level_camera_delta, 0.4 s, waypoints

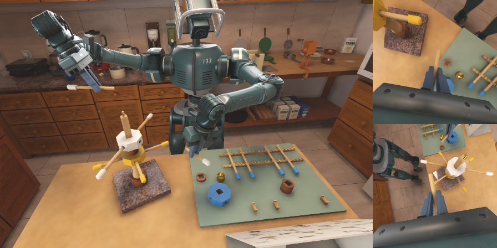R -310 258 613, 39 92 2, 10 -2 -99, 9. L 14 476 512, -24 96 12, 87 16 46, 9. Base. Camera 655, -2 56 83, 100 3 0

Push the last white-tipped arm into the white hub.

R497585464500528494491 L437460482497454521491 B500500500
